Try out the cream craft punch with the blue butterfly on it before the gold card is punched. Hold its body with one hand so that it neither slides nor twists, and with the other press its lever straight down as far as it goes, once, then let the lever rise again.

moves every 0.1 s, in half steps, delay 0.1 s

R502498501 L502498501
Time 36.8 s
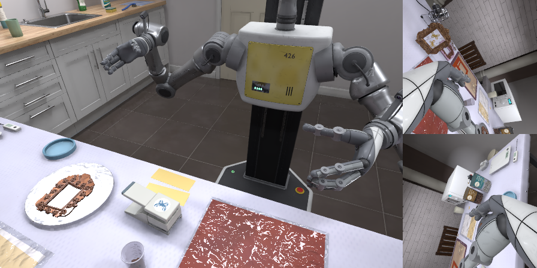C535 R430569456508497400407537491104t509490633i525612635m507613635r489613631e451637550 L550583348401497516516469594104t509510633i525388635m507387635r489387631e660638389

Rt501505501i500504499m500501500
Rt504527505i501516493m500510499r500504499
Rt511565500i503531482m499525495r498513496
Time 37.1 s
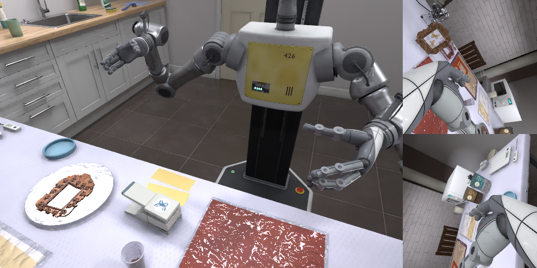C535 R429569456508497400407537491099t511506637i525622631m507619635r489616631e451637550 L550583348401497516516469594104t509510633i525388635m507387635r489387631e660638389

Rt517593479i504536474m499537487r495532484
Rt517585465i503525479m498539478r494532482
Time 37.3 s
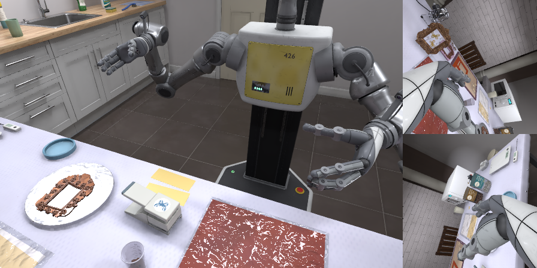C535 R429569456508497400407537491073t519551635i528641619m506638630r486629626e451637550 L550583348401497516516469594104t509510633i525388635m507387635r489387631e660638389

Rt511551469i501511489m499522485r494527479
Ri500506494m499510491r497510492
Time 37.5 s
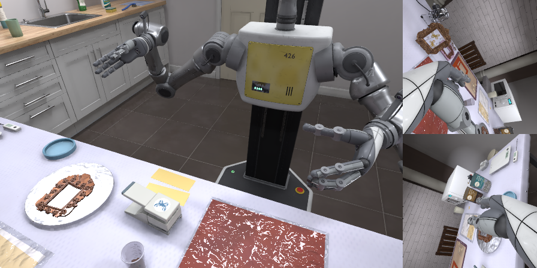C535 R429569456508497400407537491040t529599607i528650611m505661615r482653609e451637550 L550583348401497516516469594104t509510633i525388635m507387635r489387631e660638389

Rt502507493i499502498m500502499
Rt499496499i493478517m499473517r501486511
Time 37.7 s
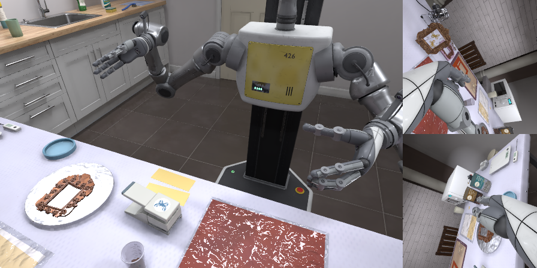C535 R429569456508497400407537491038t530602604i528651610m505662615r481653610e451637550 L550583348401497516516469594104t509510633i525388635m507387635r489387631e660638389

Rt497479497i490439530m499422518r503440521
Rt494458490i492412523m501394481r506401494
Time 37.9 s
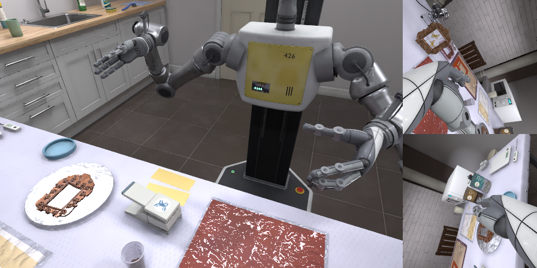C535 R429569456508497400407537491003t528590604i519613634m504605636r483613629e451637550 L550583348401497516516469594104t509510633i525388635m507387635r489387631e660638389

Rt494453485i497431508m503419449r507412456
Rm503465451r506453444
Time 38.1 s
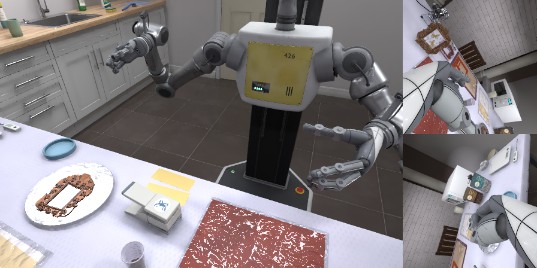C535 R430569456508497400407537491000t523557594i518566638m506549593r489547593e451637550 L550583348401497516516469594104t509510633i525388635m507387635r489387631e660638389

Ri501484497m501494477
Rt499495497i500495499m500499494
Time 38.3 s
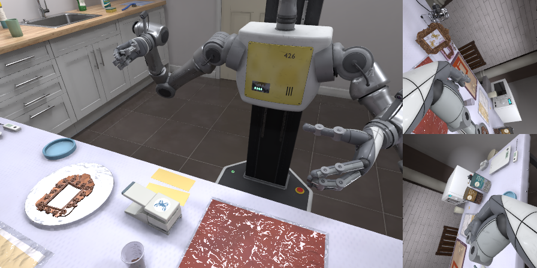C535 R430569456508497400407537491000t523551588i518559636m507547582r489543575e451637550 L550583348401497516516469594104t509510633i525388635m507387635r489387631e660638389

Rt500496498i500495499m500500498r500500496
R504500489502498504500i500495499 L489502503497502498500t501496501i500504501m500504500r500504500
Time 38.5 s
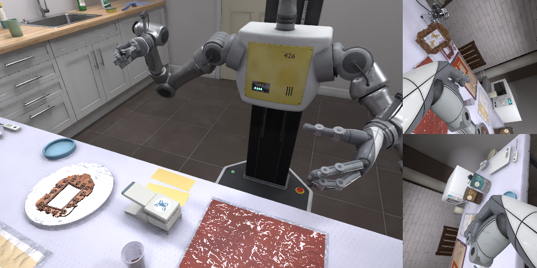C535 R430569456508497400407536491000t523549587i518555636m507547581r489543572e451637550 L550583348401498516516469594104t509510633i525388635m507388635r489387631e660638389

R506502466507492509500i500495499r500500499 L468506502492506493500t501493501i500507501m500507500r500507500
R508506440512486512500 L446514501489510487500t501494500i500507500m500510500r500510500
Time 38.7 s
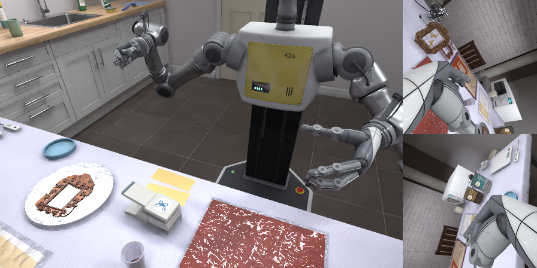C535 R430569453511500401406534490000t523548587i518553635m507547580r489543571e449635549 L547584349402500518517471594098t509506634i525392636m506391635r489391631e658638387

R510510420516482516500 L428520500485512482500t501496500m500505500r500505500
R513512408518480520500 L417524502482512480500t501497500i500503500m500504500r500504500
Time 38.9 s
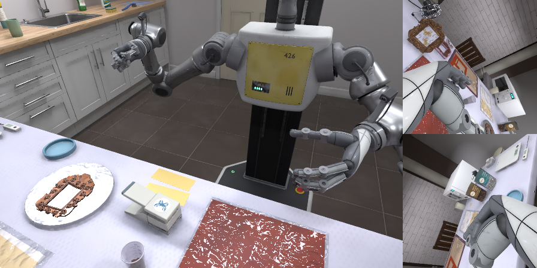C535 R432571441519508402405528484000t523548587i519552634m507547580r489543571e444632546 L537587349403510523520476595090t510502634i525396635m506397635r489396631e653635382

R513516403520478521500 L412526504483514478500t500496500e438478456
R515520400522478522500 L410530503481516477500t500487501i500507501m500504500e432478458
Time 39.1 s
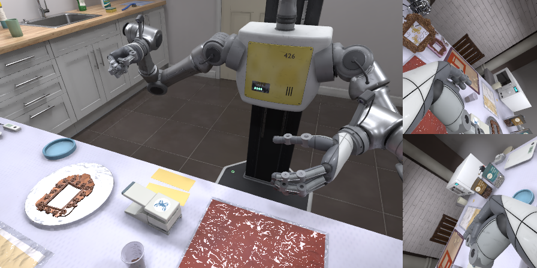C535 R433574430526518405405522477000t523548587i519552634m507547580r489543571e437626541 L527591349406519528524480595085t510499634i525398636m506398635r489398631e647633378

R515524400522478522500 L410534503481516477500t500499500i500501500m500501500e432476462
R514526401520478521500 L412536504481514477500t500494500i500503500m500502500
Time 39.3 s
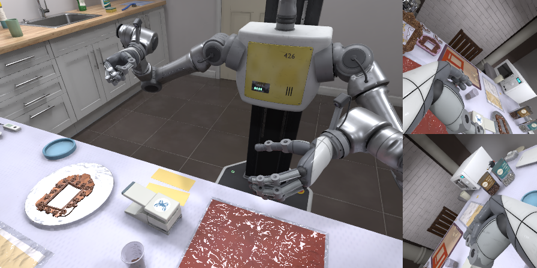C535 R435577419533528410406516471000t522548587i519552634m507547580r489543571e431620536 L517595349410529532528485595079t511495635i525400636m506400635r489398631e639630373

R513530403520478521500 L412536504480514479500t499505499i500498499m500499500
R515536404522478522500e460456430 L414540505480516479500
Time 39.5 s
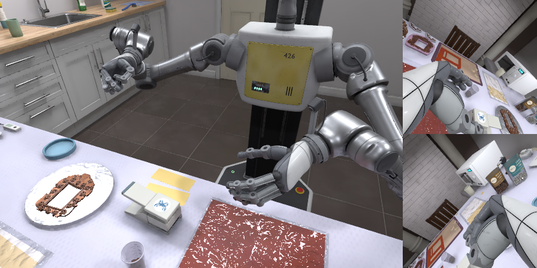C535 R436580411536535413407512466000t522548587i519552634m507547580r489543571e427614530 L509599350413536534532488594078t511495634i525401636m506400635r489398631e632627370

R515540404522476522500e466464420 L415544503479516476500
R514544406520476521500 L417548502479514476500i500499500m500499500
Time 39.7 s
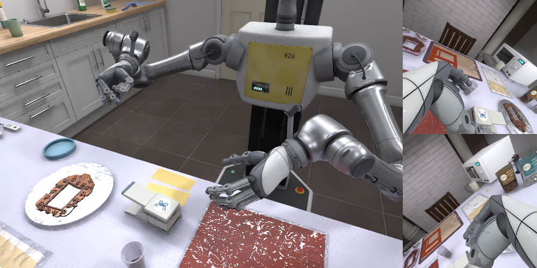C535 R438586400541545420409508458000t522548587i519552634m507547580r489543571e423610521 L500604350419546536537492593083t511498634i525399635m506399635r489398631e624624367

R513550410520478521500 L419550503480514479500t500501500
R514550420520480521500 L427550506482514480500e428482492
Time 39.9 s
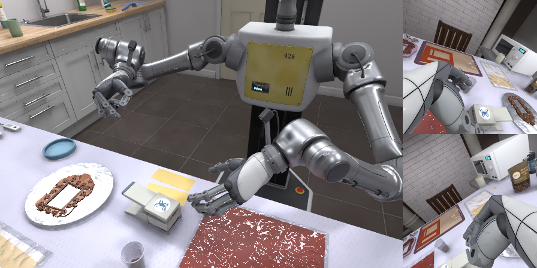C535 R439592391543554428413504451000t523548587i519552634m507547580r489543571e420608513 L491610350425555537542496591084t510499634i525398635m506398635r489398631e617621365

R514546429517480519500 L437546505483512481500e435484496
R512540444512484514500 L451538504486508485500e447486499
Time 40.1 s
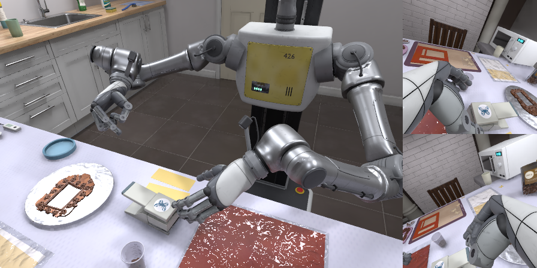C535 R440598383544562435417502445000t522548587i519552634m507547580r489543571e420607505 L484616351432563537546498589085t510499634i525398635m506398635r489398631e610620365

R509530461510490511500 L467528501490506489500
R507516481505494508500 L482516503494504494500
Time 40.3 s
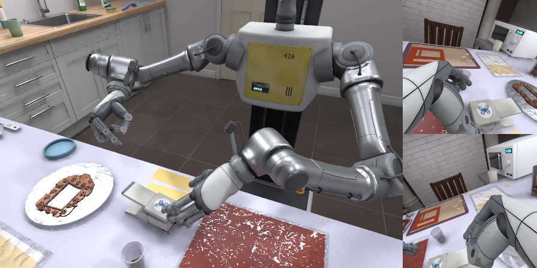C535 R441602379545566440419501441000t523548587i519552634m507547580r489543571e420607500 L480620351436567536549499587085t510499634i525398635m506398635r489398631e606619365

R504504493
hold
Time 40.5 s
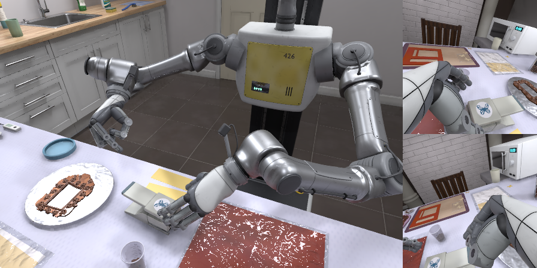C535 R441603378544567441420500440000t522548587i519552634m507547580r489543571e420607499 L479621351436568536549500587085t510499634i525398635m506398635r489398631e605618365

hold
hold
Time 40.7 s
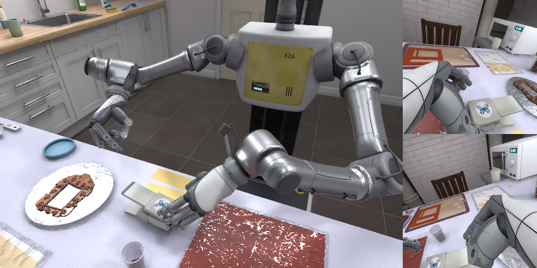C535 R441602377544567440420500440000t522548587i519552634m507547580r489543571e420607499 L479621351436568536549500587085t510499634i525398635m506398635r489398631e605618365

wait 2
R505496503 L503496502
hold
R503496502
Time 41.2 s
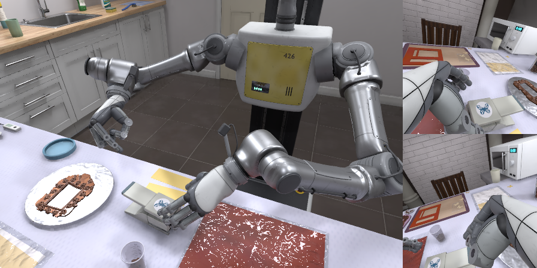C535 R441602378544567440420500440000t522548587i519552634m507547580r489543571e420607499 L479620351436568536549500587085t510499634i525398635m506398635r489398631e605618365

hold
hold
R507504492 L492512505
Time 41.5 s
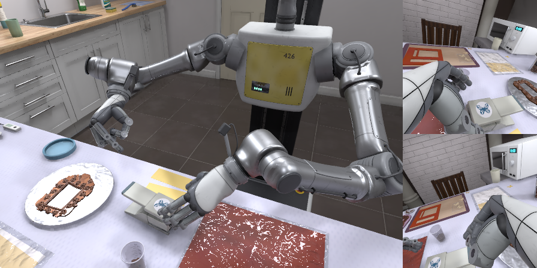C535 R441602378544567440420500440000t522548587i519552634m507547580r489543571e420607499 L479620351436568536549500587085t510499634i525398635m506398635r489398631e605618365

R513512487 L483528509
R517520480 L474544513
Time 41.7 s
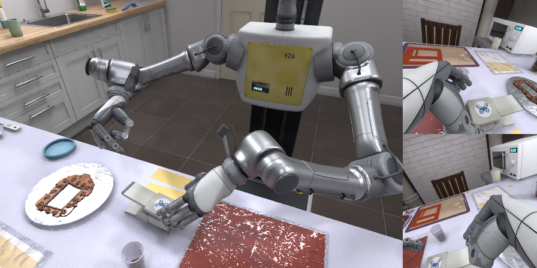C535 R442604376544567440420500440000t523548587i519552634m507547580r489543571e420608498 L477624352436568536549500587085t510499634i525398635m506398635r489398631e603619366

R520524474 L469552514
R520524474 L469556517
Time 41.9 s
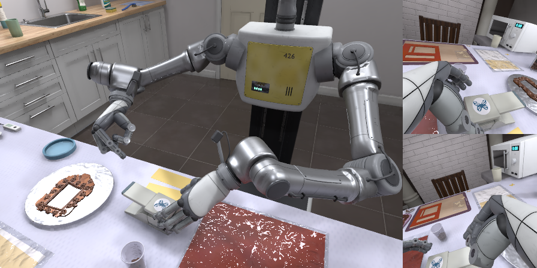C535 R444607372544567440420500440000t522548587i519552634m507547580r489543571e421610495 L472631354437568536549499587085t510499634i525398635m506398635r489398631e601622367

R516520477 L475550515e476528521
R515516483 L483538513e480522518
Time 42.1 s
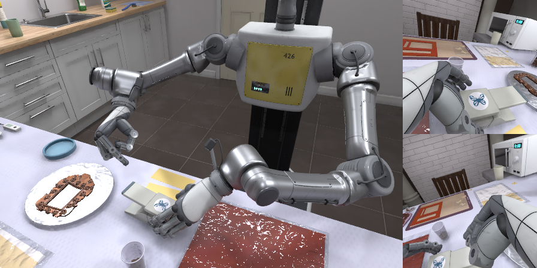C535 R446609370544567440420500440000t522548587i519552634m507547580r489543571e422612492 L470635355437568536549500587085t510499634i525398635m506398635r489398631e598625370

R511510490 L490526508e488514512
R508504495 L496512507e491506507
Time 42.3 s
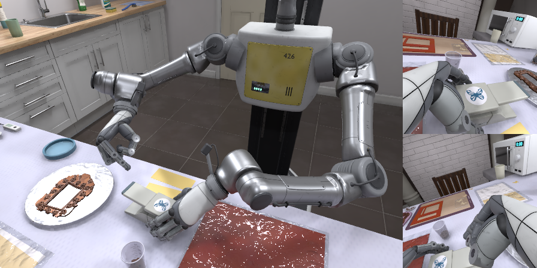C535 R447611369544567440420500440000t522548587i519552634m507547580r489543571e422613491 L468639356436568536549500587085t510499634i525398635m506398635r489398631e597626371

Le495502501
hold
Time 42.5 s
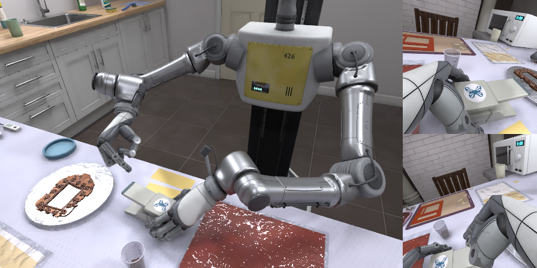C535 R447611369544567440420500440000t522548587i519552634m507547580r489543571e422613491 L468639356436568536549500587085t510499634i525398635m506398635r489398631e597627371

L503496499
R502496501
hold
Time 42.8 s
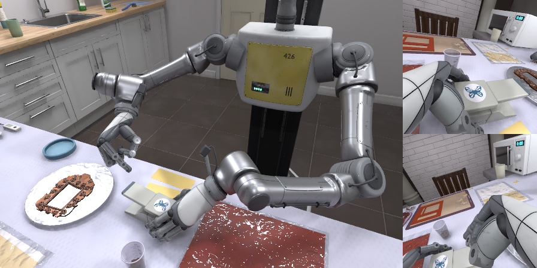C535 R447611369544567440420500440000t522548587i519552634m507547580r489543571e422613491 L468639356436568536549500587085t510499634i525398635m506398635r489398631e597627371

R502500501 Lt501496500i500504500m500504500r500504500
R502504501 Lt501495500i500505500m500505500r500505500
R503508502 Lt501495500i500505500m500505500r500505500
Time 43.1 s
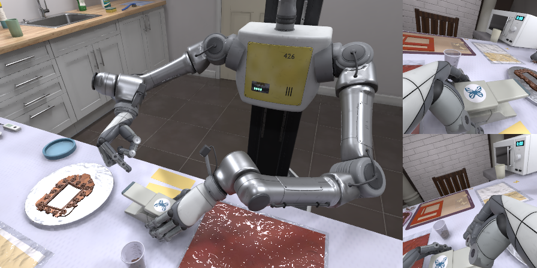C535 R447611369544567440420500440000t522548587i519552634m507547580r489543571e422613491 L468639356436568536549500587081t511498634i525401635m506400635r489400631e597627371

R503512502 Lt501495500i500505500m500505500r500505500
R503514499 Lt501495500i500505500m500505500r500505500
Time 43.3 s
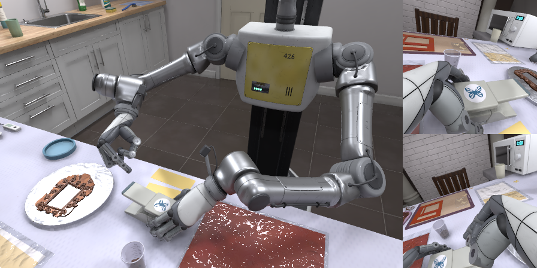C535 R447613369544567440420500440000t523548587i519552634m507547580r489543571e423614492 L468639356436568536549500587075t511495634i525404635m506403635r489403631e597627371

R503516499 L502498501t501495500i500505500m500505500r500505500
R502516501e507516500 Lt501495500i500505500m500505500r500505500
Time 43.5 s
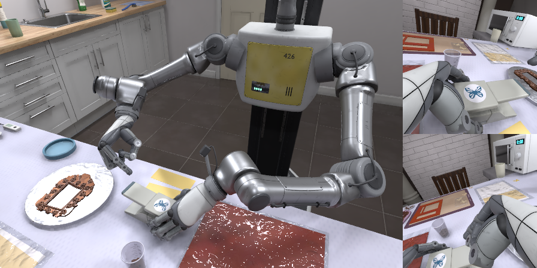C535 R447614369544567440420500440000t523548587i519552634m507547580r489543571e423615492 L468639356436568536549500587068t512491634i525407635m506407635r489407631e597627371

R503514502e507516500 Lt501495500i500505500m500505500r500505500
R503514502 Lt500500501i500501500m500505500r500505500
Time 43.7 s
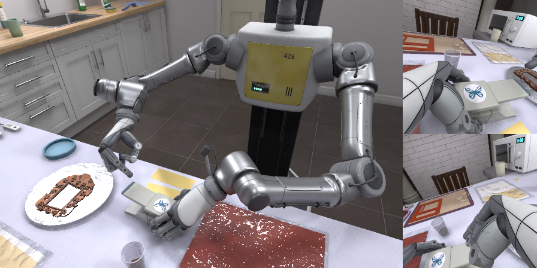C535 R447616369544567440420500440000t522548587i519552634m507547580r489543571e424617492 L468639356436568536549500587064t512490634i525409635m506409635r489409631e597627371

R503514502 Lt500492500i500504500m500502500r500501500
R502514501 Lt501482498i499508499m500503499r500502500
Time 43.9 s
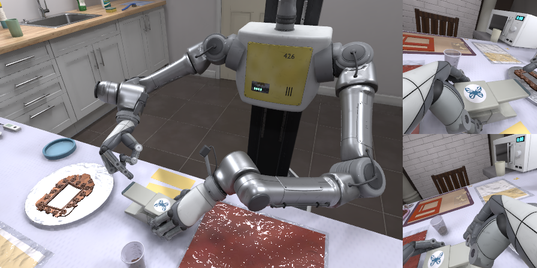C535 R447618369544567440420500440000t522548587i519552634m507547580r489543571e424618493 L468639356436568536549500587064t512491634i525410635m506411636r489411631e597627371

R503514499 Lt502474496i499513499m500505499r500502500
R503516499 Lt502475497m500506499r500503500
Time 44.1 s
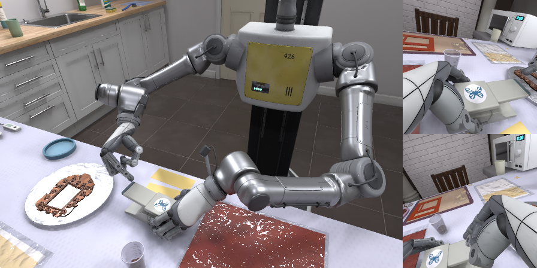C535 R447620369544567440420500440000t523548587i519552634m507547580r489543571e424619493 L468639356436568536549500587061t512488634i525411635m506410635r489410631e597627371

R502516501 Lt502475497i499514499m500508499
R502516501 Lt501475497
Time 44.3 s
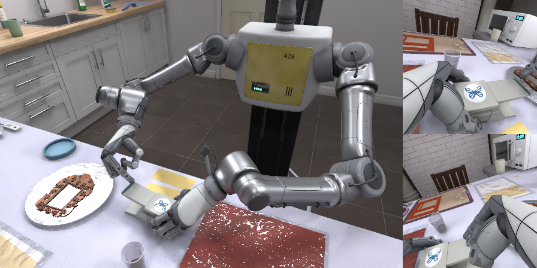C535 R447622369544567440420500440000t523548587i519552634m507547580r489543571e425619494 L468639356436568536549500587061t512488634i525411635m506410635r489410631e597627371

R503514502 Lt501475497
R503514502 Lt501475497
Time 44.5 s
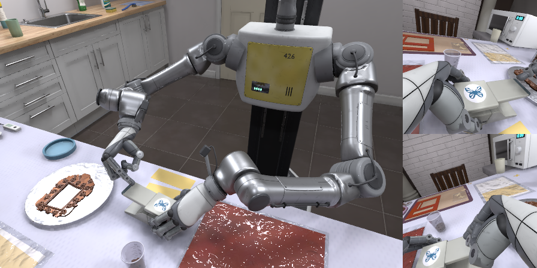C535 R447624369544567440420500440000t522548587i519552634m507547580r489543571e425620494 L468639356436568536549500587061t512488634i525411635m506411635r489410631e597627371

R502514501 Lt501475496
R502516501 Lt501475496
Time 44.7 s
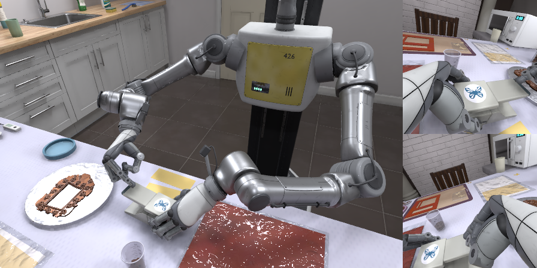C535 R447626369544567440420500440000t522548587i519552634m507547580r489543571e425621495 L468639356436568536549500587061t512488634i525411635m506411635r489410631e597627371

R502516501 Lt501475496
R502516501 Lt501475496
